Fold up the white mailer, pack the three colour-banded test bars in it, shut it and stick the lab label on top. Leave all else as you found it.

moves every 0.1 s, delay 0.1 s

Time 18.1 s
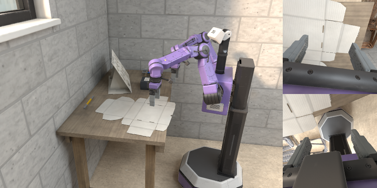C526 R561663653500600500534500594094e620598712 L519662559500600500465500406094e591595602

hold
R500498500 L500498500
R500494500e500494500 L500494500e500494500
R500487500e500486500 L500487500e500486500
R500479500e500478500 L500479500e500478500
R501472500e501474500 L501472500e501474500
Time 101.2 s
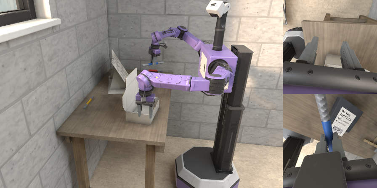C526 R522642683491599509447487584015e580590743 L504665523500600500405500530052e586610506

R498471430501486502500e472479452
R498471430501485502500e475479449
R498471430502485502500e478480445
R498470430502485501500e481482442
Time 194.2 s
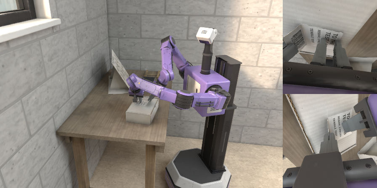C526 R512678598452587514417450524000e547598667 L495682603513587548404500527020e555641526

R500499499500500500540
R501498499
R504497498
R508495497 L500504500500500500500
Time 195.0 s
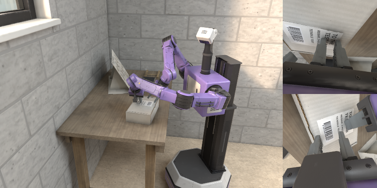C526 R518675597452587514417450524040e550596668 L495682603513586549404499527020e555641526

R517471556497500491500
R510472566496500486500e502503583 L500503500
R505475569496500482500e495517588 L500497500
R502476571496500481500e493530588 L504491498
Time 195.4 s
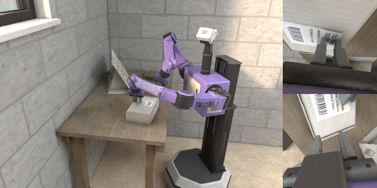C526 R522665617463593509411462525040e551596693 L495682603513586549404499527020e555641526

R502477571496500480500e496538583 L521489494
R503478568496500482500e499542573 L539491489
R503484549498500487500e501532549 L543499488
L535505489
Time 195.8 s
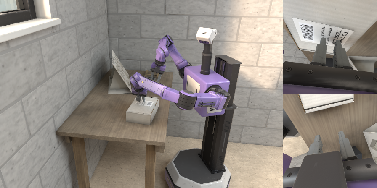C526 R523658639482598503405482527040e551609719 L504679600513587548404499527020e560639518

R500497509501500497500 L520511493
L509513496
L503510499
hold
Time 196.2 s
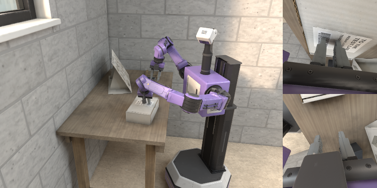C526 R523657641485599504405484526040e551610720 L509683598513586549404499527020e563640514

L501504500
hold
hold
L498486489500500499520
L495469477
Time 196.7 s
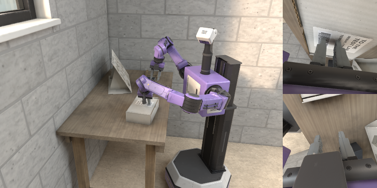C526 R523657641485599504405484526040e551610720 L509682598513587548404499527025e563640514

L491459459e512488491
L488463446e514492488
L486470437e514494488
L485473434e512495490
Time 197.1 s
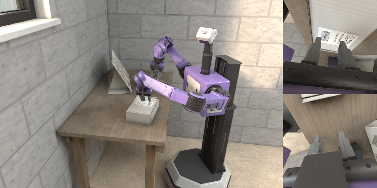C526 R523657641485599504405484526040e551610720 L506670582513586549404500527040e568636510

L485474433
R500500500 L485473433
L485473433
L486475436
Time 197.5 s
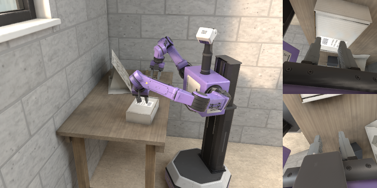C526 R523657641485599504405484526040e551610720 L500661560513586549404500527040e571634508

L490483454
L494491475
hold
hold
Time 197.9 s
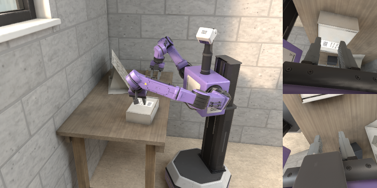C526 R523657641485599504405484526040e551610720 L498657548514586549404500527040e570632510

hold
hold
L501508523e497505500
L501515546e495507502
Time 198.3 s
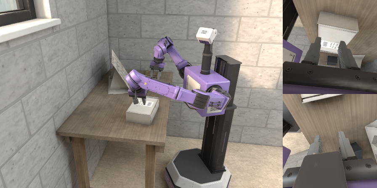C526 R523657641485599504405484526040e551610720 L498657549513586549404500527040e570632510

L501522565e490509506
L501524570e487507510
L501524572e484506514
L501524571e482506517
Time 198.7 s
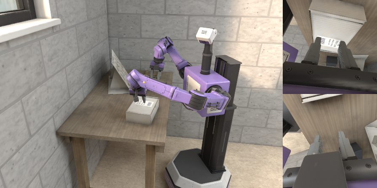C526 R523657641485599504405484526040e551610720 L498665571514587548404500527040e566635513

L502524570e479506521
L502526567
L501530552
L501534534
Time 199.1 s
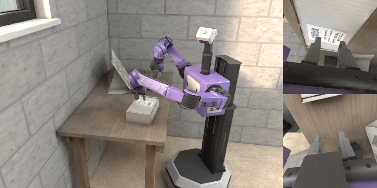C526 R523657641485599504405484526040e551610720 L499673593514587548404500527040e560637520

L500532517
L500526507
L500516502
L500508500
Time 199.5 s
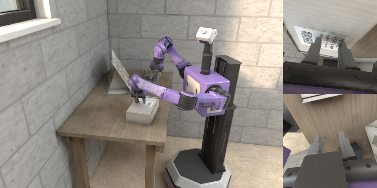C526 R523657641485599504405484526040e551610720 L499682598514586549404500527040e558640520

hold
hold
hold
L500486489
L500470477e507490494
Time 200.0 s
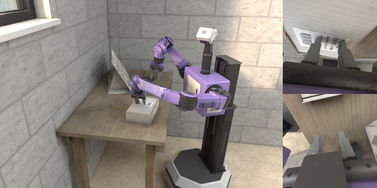C526 R523657641485599504405484526040e551610720 L499682598513586549404499527040e558640520

L499461459e513489487
L500464446
L499470438
L499472435
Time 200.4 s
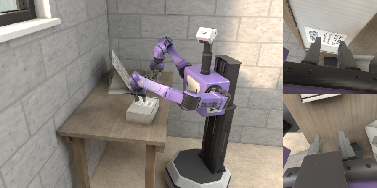C526 R523657641485599504405484526040e551610720 L498671584513586549404499527040e564636515

L499473434
L499473434e515494488
L499474433e511494492
L499475437e508494495
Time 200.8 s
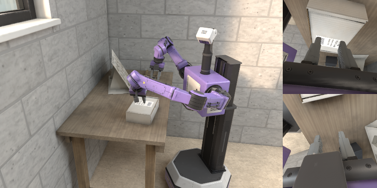C526 R523657641485599504405484526040e551610720 L498662563513586549404500527040e569634510

L500483455
L500490476
hold
L500499498
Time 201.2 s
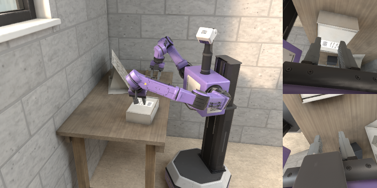C526 R523657641485599504405484526040e550610720 L498657549513586549404500527040e570633510

hold
hold
hold
hold
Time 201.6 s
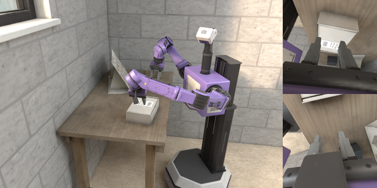C526 R523657641485599504405484526040e550610720 L498656548514586549404500527040e570632510

hold
hold
hold
hold
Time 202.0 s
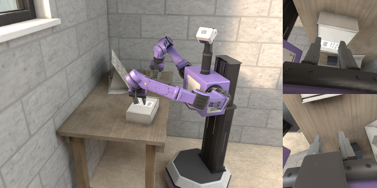C526 R523657641485599504405484526040e550610720 L498656548514586549404500527040e570632510

done
